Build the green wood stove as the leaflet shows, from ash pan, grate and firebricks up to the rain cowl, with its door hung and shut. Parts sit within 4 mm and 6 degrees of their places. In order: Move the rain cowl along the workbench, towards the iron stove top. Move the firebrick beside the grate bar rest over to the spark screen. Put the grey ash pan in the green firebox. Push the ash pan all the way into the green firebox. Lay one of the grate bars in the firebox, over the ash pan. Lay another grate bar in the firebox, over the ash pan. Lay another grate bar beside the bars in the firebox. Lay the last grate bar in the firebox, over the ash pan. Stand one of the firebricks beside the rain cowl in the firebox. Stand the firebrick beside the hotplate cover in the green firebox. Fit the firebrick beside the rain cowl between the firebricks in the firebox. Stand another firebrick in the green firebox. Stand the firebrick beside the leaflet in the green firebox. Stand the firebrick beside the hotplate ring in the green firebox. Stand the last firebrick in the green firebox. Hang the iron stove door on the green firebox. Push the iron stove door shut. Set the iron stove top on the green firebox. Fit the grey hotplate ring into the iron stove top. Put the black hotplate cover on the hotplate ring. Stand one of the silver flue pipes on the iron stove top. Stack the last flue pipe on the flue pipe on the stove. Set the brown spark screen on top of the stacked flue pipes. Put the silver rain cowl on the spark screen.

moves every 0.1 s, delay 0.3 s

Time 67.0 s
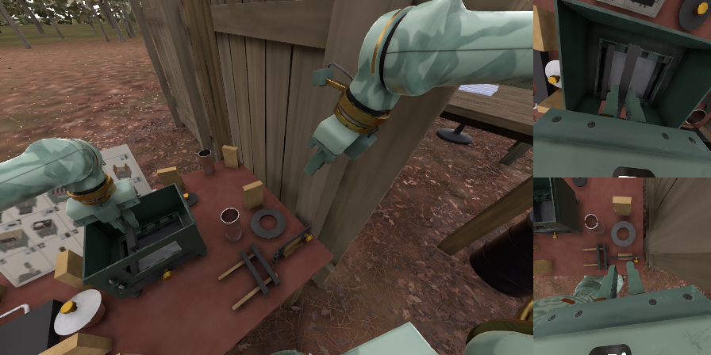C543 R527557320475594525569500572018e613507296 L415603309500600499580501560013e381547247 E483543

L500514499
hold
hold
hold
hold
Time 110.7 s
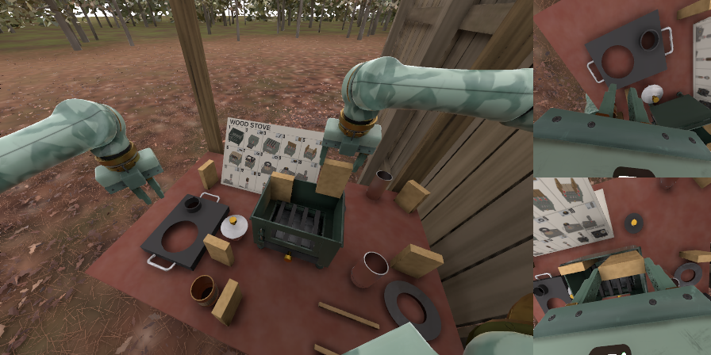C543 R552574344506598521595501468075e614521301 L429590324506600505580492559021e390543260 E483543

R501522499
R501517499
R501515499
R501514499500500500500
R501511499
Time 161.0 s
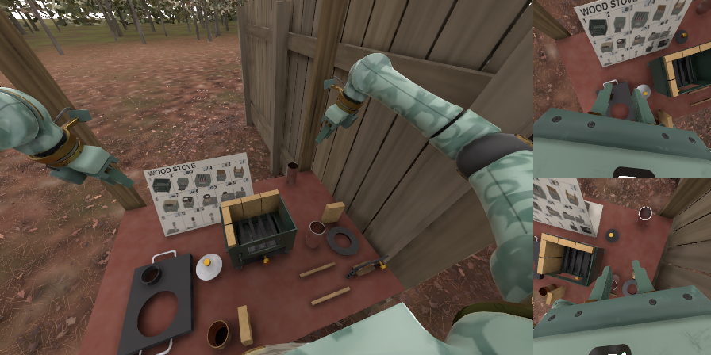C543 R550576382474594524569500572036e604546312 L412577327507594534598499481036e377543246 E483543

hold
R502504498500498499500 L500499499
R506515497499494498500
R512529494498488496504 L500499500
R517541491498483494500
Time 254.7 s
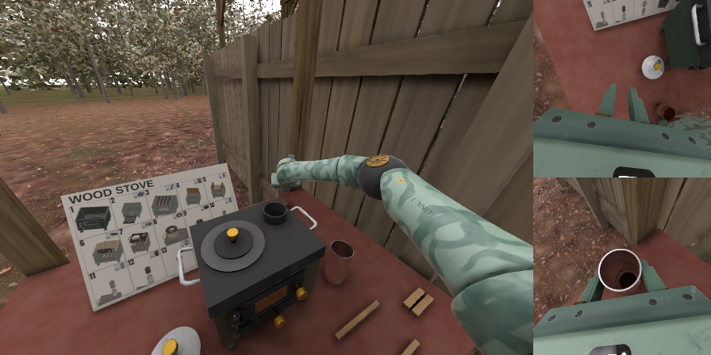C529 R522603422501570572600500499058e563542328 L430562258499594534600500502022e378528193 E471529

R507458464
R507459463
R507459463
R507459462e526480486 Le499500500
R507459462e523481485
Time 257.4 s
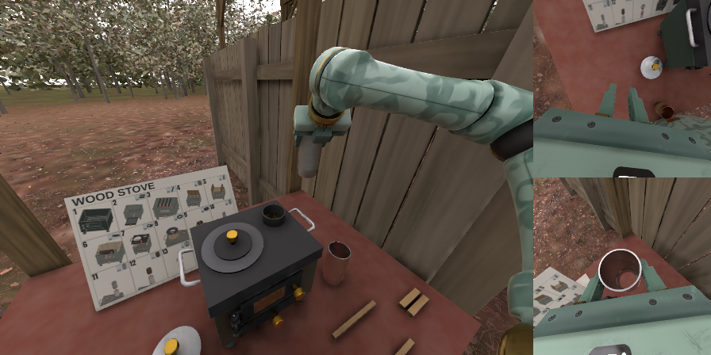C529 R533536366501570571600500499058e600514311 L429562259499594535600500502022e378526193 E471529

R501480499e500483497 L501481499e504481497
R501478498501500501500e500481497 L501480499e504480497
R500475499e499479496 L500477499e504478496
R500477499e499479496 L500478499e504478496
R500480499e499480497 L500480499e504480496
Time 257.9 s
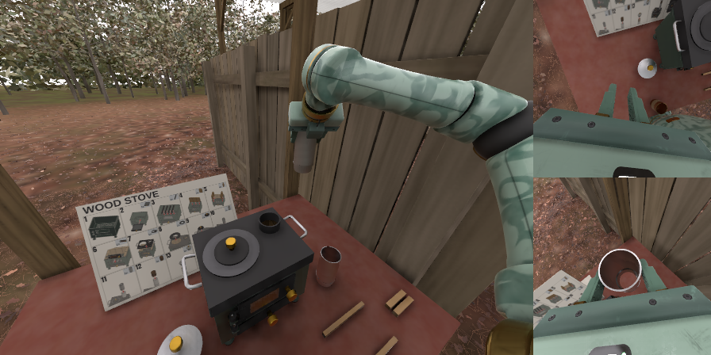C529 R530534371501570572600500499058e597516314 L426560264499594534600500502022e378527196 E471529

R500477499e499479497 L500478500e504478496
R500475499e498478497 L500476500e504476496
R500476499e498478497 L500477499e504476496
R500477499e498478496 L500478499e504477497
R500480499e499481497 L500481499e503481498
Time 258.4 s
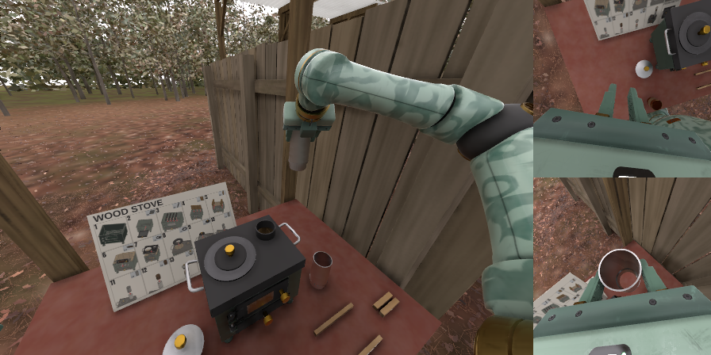C529 R527535376500569572600501499058e594516317 L424561268500594534600500502022e377526198 E471529

R500479499e498481498 L500479500e503480498
R500477499e498479497 L500478500e503478497
R501478499e498480498 L501479499e503479498
R500478499e498481498 L500479499e503479498
R500478500e498480498 L500479500e503478497
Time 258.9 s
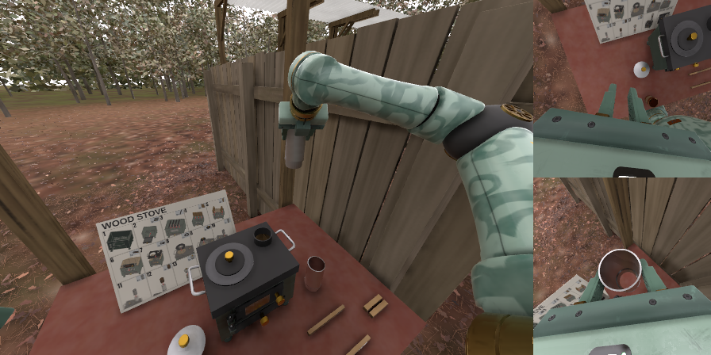C529 R524535380500569572600501499058e591518320 L421561273499594534600500502022e376527201 E471529

R500479499500500499500e498481498 L500480499e503478498
R500478499e497481499 L500479499e503478498
R500479499500500500500e498481499 L500480500e503479498
R500483500e499483499 L500483500e502480499
R500488500e499489500 L500489500e501486499
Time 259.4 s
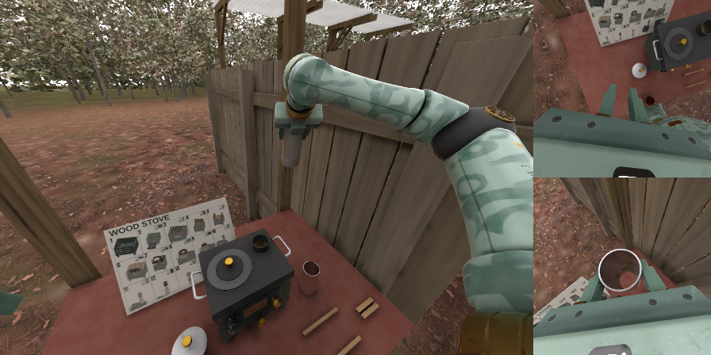C529 R522535384501569572600501499058e588519322 L419562277500594534600500502022e376527203 E471529

R500493500e499497501 L500494500500500500500
hold
hold
R500497499500500500500 L500498499
hold
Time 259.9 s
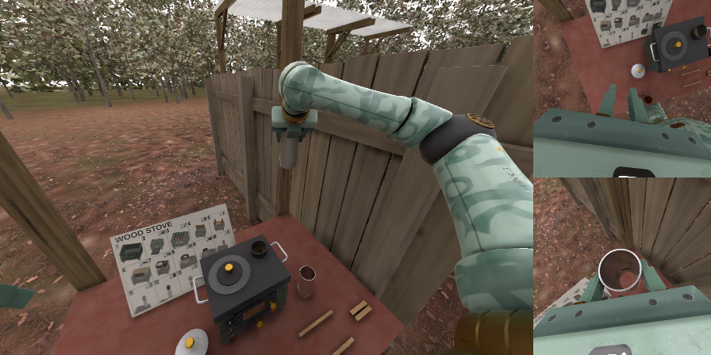C529 R521538387501570572600501499058e585522325 L418565280499594534600500502022e375529205 E471529

hold
R495509494500497500500
R490521489500494500500
R486534483500492500500
R483542479500490500500
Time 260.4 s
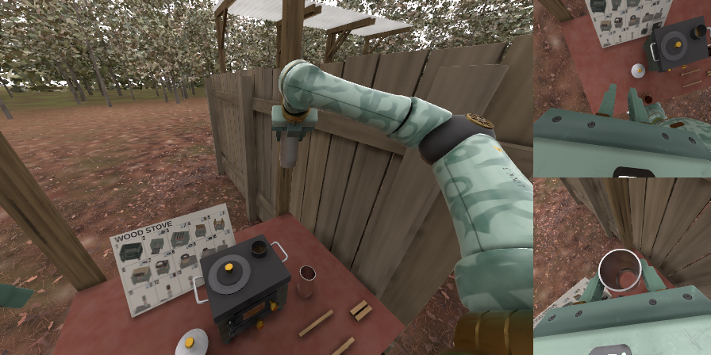C529 R521538387501570572600501499058e585522325 L418564280499594534600500502022e376528205 E471529

R481547477500488500500
R481548477499488500500
R480547477499488500500
R480547477500488500500
R480547477500488500500
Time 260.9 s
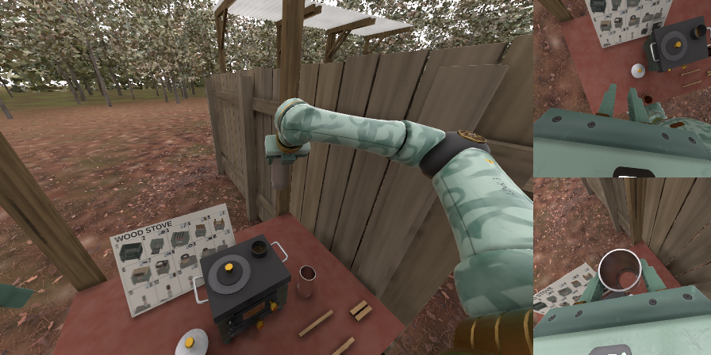C529 R513557379489569571599500514058e589530326 L418564279500594534600500502022e376528205 E471529

R480548476499488500500e496518503
R481547476499488500500e495518503
R482544478500488500500e495521502
R485536482500490500500e494517502
R489525486500493501500
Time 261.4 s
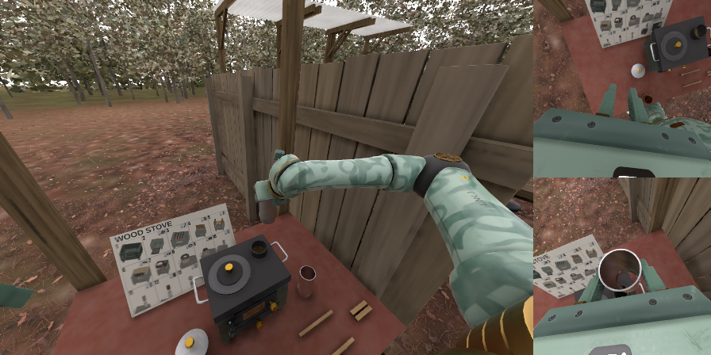C529 R502583367475570567594500535058e588541327 L418564279499594534600500502022e376528205 E471529

R495513492
hold
hold
hold
hold
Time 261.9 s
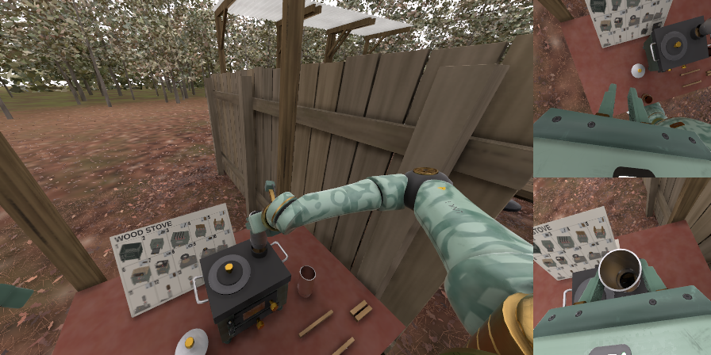C529 R495600359465570562587501549058e586549328 L418564279499594534600500502022e376528205 E471529

hold
R500498500
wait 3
R500503500500500499500
R500509501500499499500
R500511501
R501510500501500500500
R501510499
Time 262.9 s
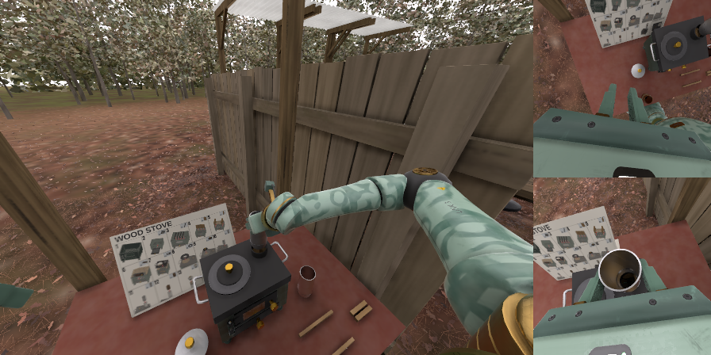C529 R495601359465570562587500549058e586549328 L418564279499594534600500502022e376528205 E471529

R500510499
R500509499
R501508499
R501505499
hold
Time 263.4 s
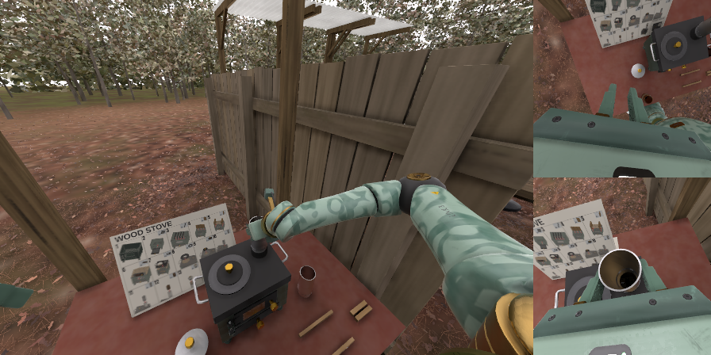C529 R495607360465570562587500549058e585553328 L418564279499594534600500502022e376528205 E471529

hold
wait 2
R500499499500500500516
R500496499
R500486499
R501476499
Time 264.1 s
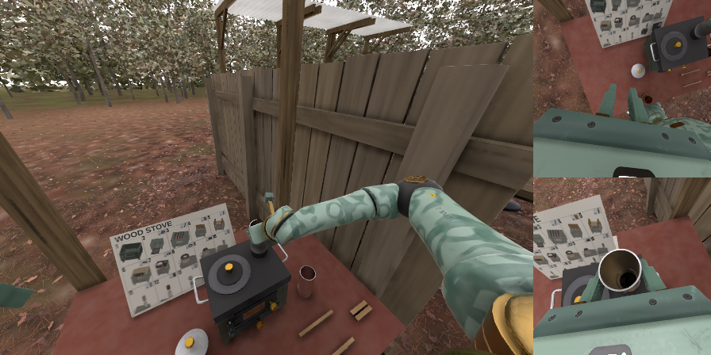C529 R495610360465570563587500549058e585554328 L418564279499594534600500502022e376528205 E471529

R500466500e503480501
R502460500
R513466498497504499500
R527477496494509498505
R539492495492512497500
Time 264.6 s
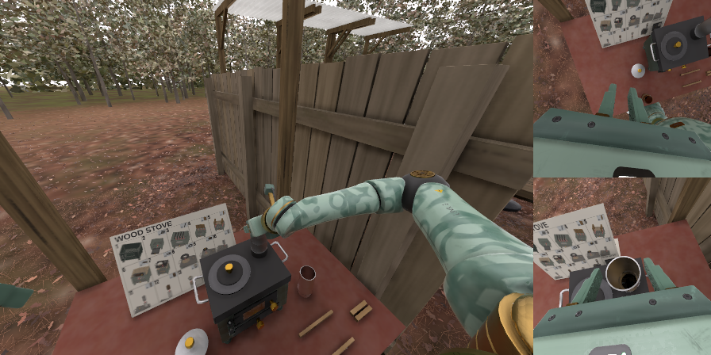C529 R495600360465570563587500549074e586549328 L418564279499594534600500502022e376528205 E471529

R545503495491514497504
R547509494490515497500
R547511493489516497503
R547515493489516497500
R547520493490516497500
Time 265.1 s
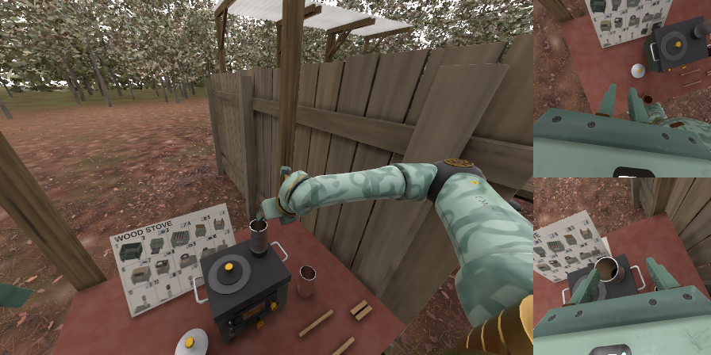C529 R510591358477577560594501535081e595543324 L418564279500594534600500502022e376528205 E471529

R543530493491514497500
R536540493492512498500
R525548495494509498500
R515551497496505499500e499510500
R507553498e492511505
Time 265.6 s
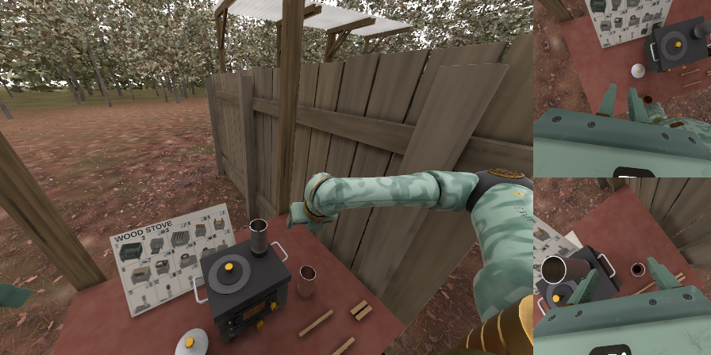C529 R534601355495587548600501508084e608544315 L418564279500594534600500502022e376528205 E471529

R502553499
R500553499
R500550499
R500540499
R500528498
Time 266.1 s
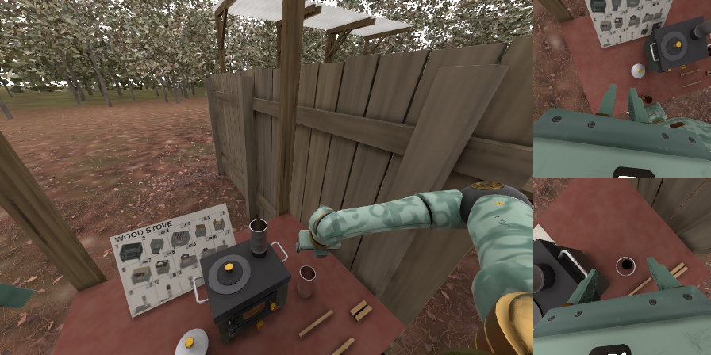C529 R542629354501590543600500499084e607551316 L418564280499594534600500502022e376528205 E471529

R499514499
hold
hold
hold
R500507501500501500500
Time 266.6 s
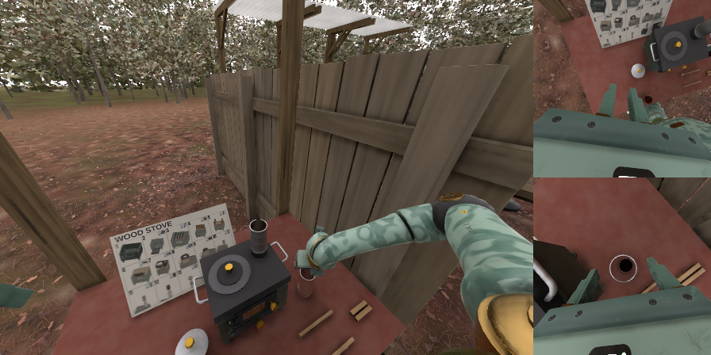C529 R542647353501590543600500499084e601559318 L418564279499594534600500502022e376528205 E471529

R499516501
R499521501500501500500
R499521500e490509504
R500522500e490509504
R500522500e491510503
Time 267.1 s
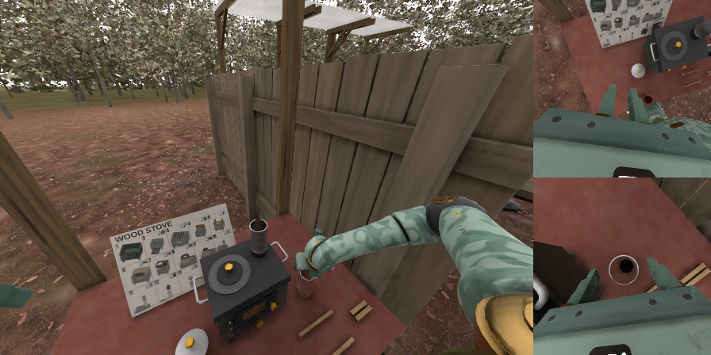C529 R541652354501590543600500499084e600560319 L418564279499594534600500502022e376528205 E471529

R500520499e492510502
R500515500
R500508499
hold
hold
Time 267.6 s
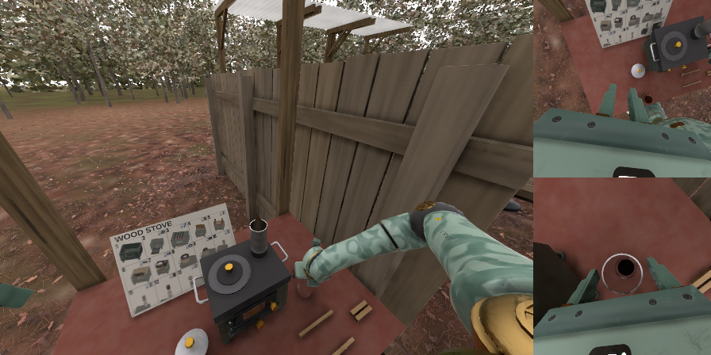C529 R541663354501590543600500498084e595565321 L418564279499594534600500502022e376528205 E471529

R500499500501500500460
R500500500501500500460
R500500500500500500460
R500500500500500500490
R500500500500500500490
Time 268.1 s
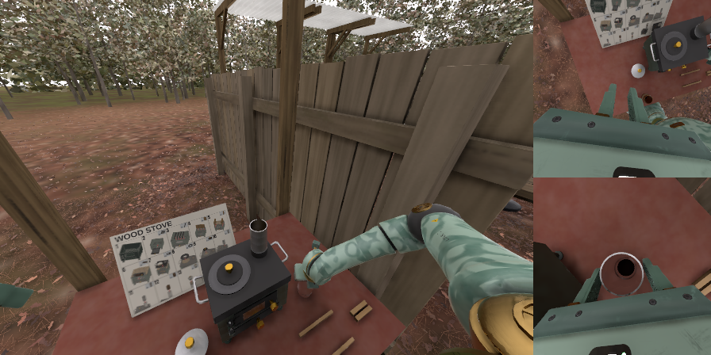C529 R541664354501590544600500498058e594567321 L418564279499594534600500502022e376528205 E471529

R500500500500500500490
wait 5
R500489500
R500476500
R500462501
R500452500
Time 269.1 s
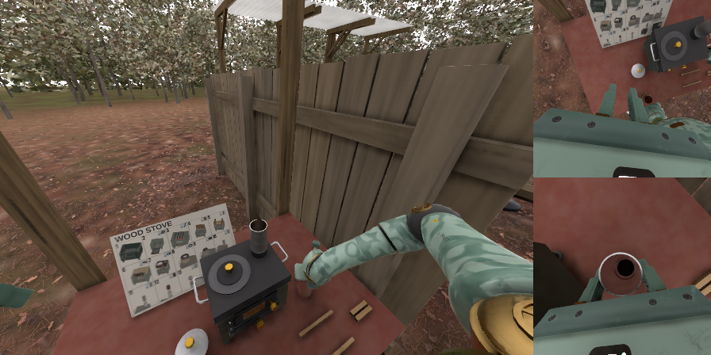C529 R541664354501590543600500498058e594567321 L418564279499594534600500502022e376528205 E471529

R499446500
R499444500e517475493
R500443500e516476492
R500442501e515479491
R500443501e511482492
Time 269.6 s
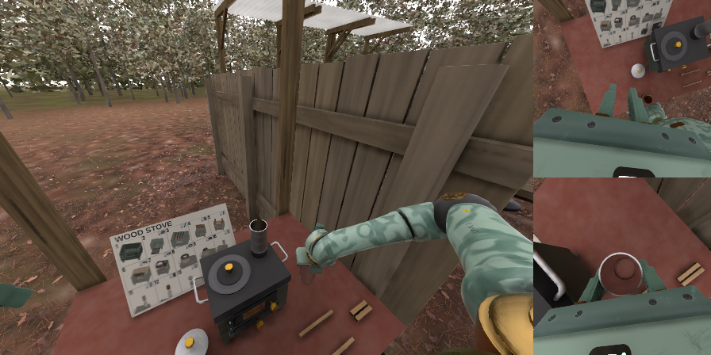C529 R541644354501590543600500498058e602558318 L418564279499594534600500502022e376528205 E471529

R499443501
R495443501
R490444502
R484446503
R476448504
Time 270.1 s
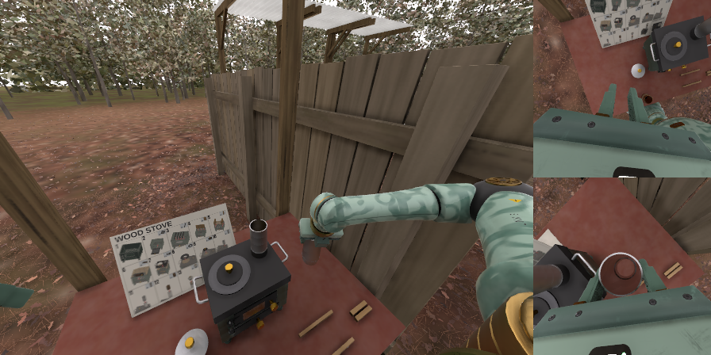C529 R541612354501590543600500498058e609547314 L418564280499594534600500502022e376528205 E471529

R468453505
R462457506
R457462506e460473521
R454465506
R453467506
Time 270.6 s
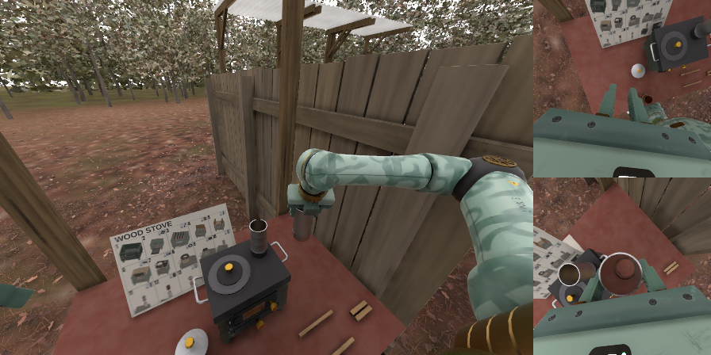C529 R529586355501590543600500498058e602539319 L418564279499594534600500502022e375528205 E471529

R454471506
R456487505
R461505504
R476518503
R491522501500499501500
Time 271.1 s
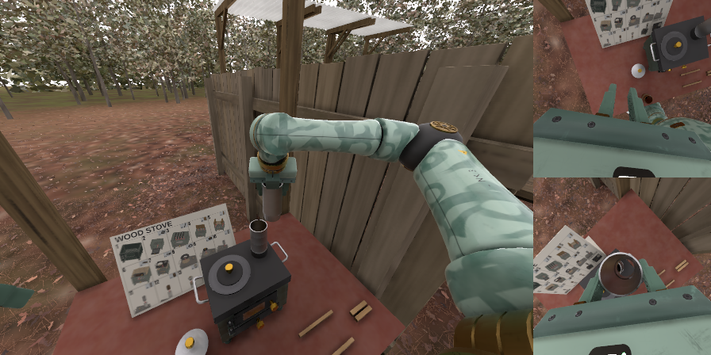C529 R505569358501590543600500498058e579526328 L418564280499594534600500502022e376529205 E471529

R500515499
hold
hold
hold
hold
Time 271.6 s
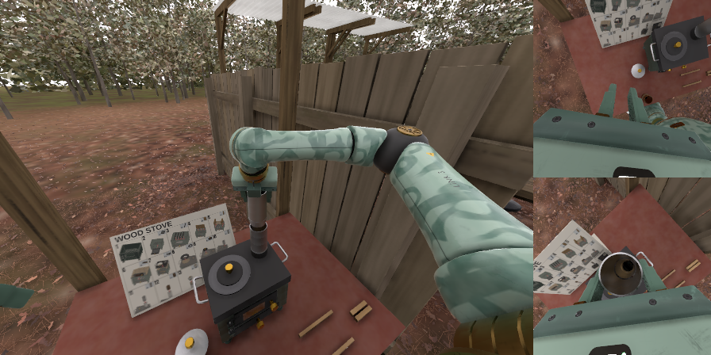C529 R496577359500590543600501499058e568529331 L418564279499594534600500502022e375529205 E471529

hold
R502499499
hold
hold
hold
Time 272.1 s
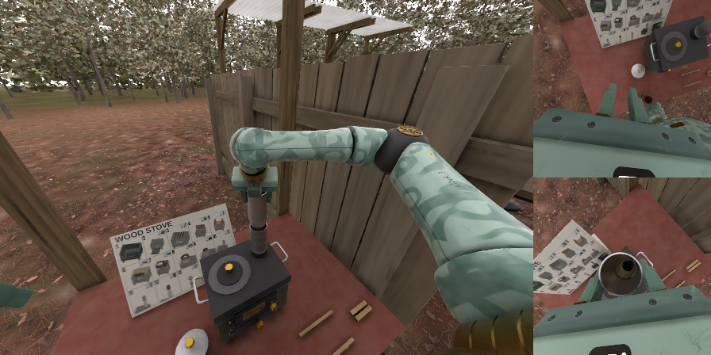C529 R496577359500590543600501499058e568529331 L418564280499594534600500502022e376529205 E471529

R501503498501501500500
R501507497
R501509497500501499500
R500509498
R500509499
R501510499
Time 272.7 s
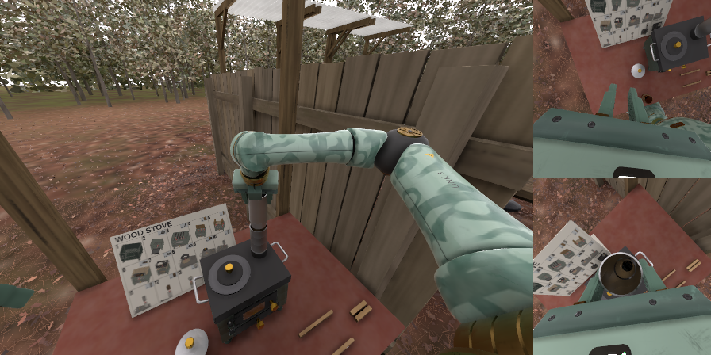C529 R496579359500590543600501498058e569530331 L418564280499594534600500502022e376529205 E471529

R501509499
R501509499
hold
R501502499
hold
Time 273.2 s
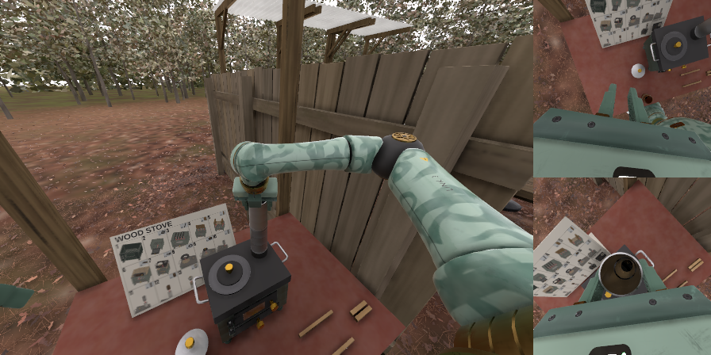C529 R496585359501590543600500497058e568532332 L418564280499594534600500502022e376529205 E471529

hold
R501501500500500500516 L506509499501506499504
L513520497502513499510
R500500499 L520531495504520498500
R500499499 L526539493505525497506
L529544492505528497500
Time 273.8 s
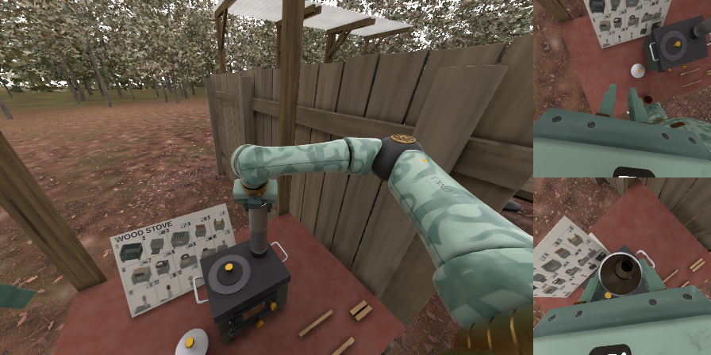C529 R496586359501590543600501497062e568533332 L419566279501594535600499498026e375530205 E471529

R500497500 L530545491505529497507
R500487500 L530544491506529496500
R500475500 L530545491506529496506
R500464499 L530545490505529496500
R502458500 L530545489504529496507
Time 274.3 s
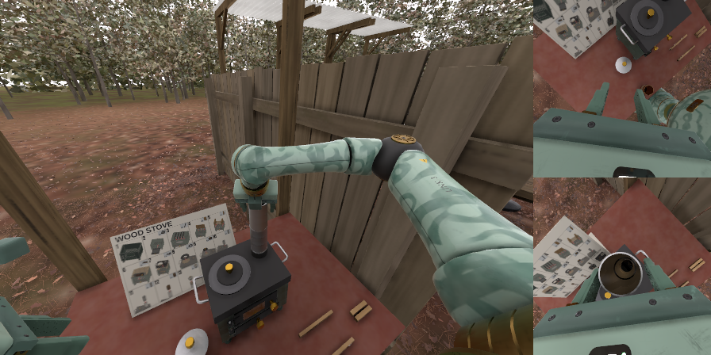C529 R496586359501590543600501497074e568533332 L432586276521591537589497455045e374545202 E471529

R511463503500495499500 L529545489504529495500
R521473505499489499500 L529545489503529495506
R530486506498484499500 L530545488502529495500
R534494507498482499500 L530544488502528494507
R535498507498481499500 L529544488501528494500
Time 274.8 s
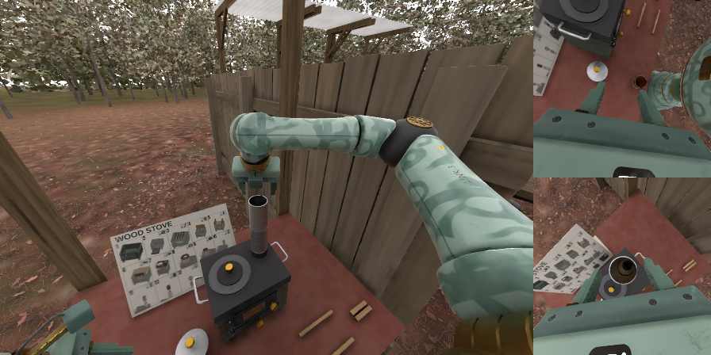C529 R498568359500590544600500500074e571524330 L448610272546585526554497416058e376562203 E471529

R534498507498481499500 L527544487501528494506e517528524
R534499507498482499500 L527544487500529494500
R534499507499482499500 L526543487500529494506
R535498507499481500500 L526543487500528494500
R535498506498481499500 L524540488501526494503
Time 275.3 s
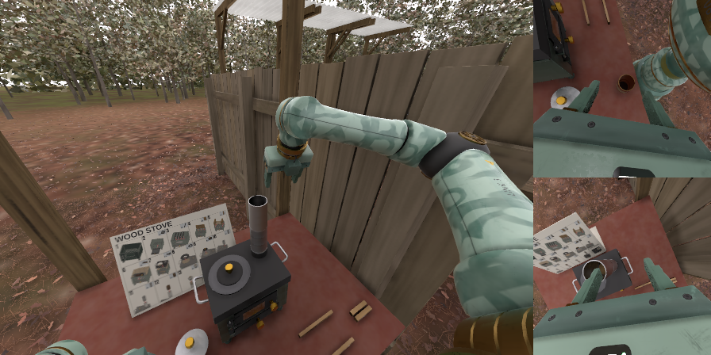C529 R515564363488591539595499532074e591531325 L463634265562579499503496400077e383578212 E471529

R535499506498481499500 L519532490501521496500
R534499506498482499500 L512522493501515498500
R534498506498482499500 L506511497500508499500
R534498506498481499500 L502504499
R531498505499483499500
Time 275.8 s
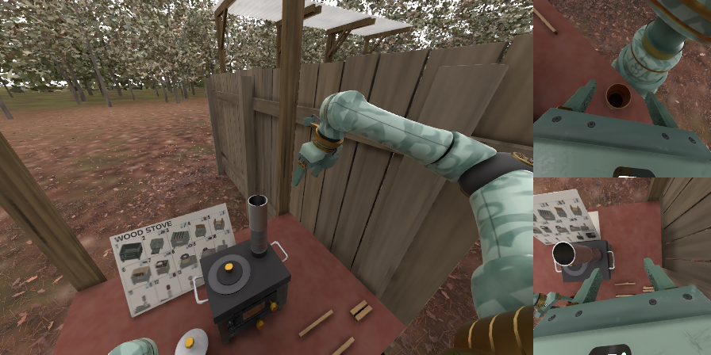C529 R534563367477593530578499563074e606537316 L476655259562571468456499410086e397592225 E471529

R524499504499487499500
R514499502500493499500
hold
hold
hold
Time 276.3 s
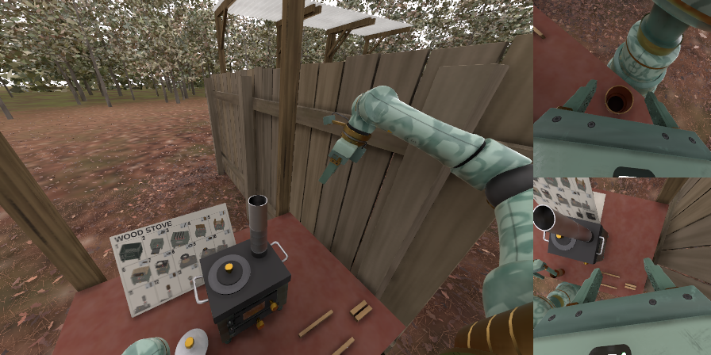C529 R550563370470594519555501583074e612539311 L477658259561571464449499414086e400594228 E471529

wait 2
L500500500
R499500500
L500500500
hold
L500500500
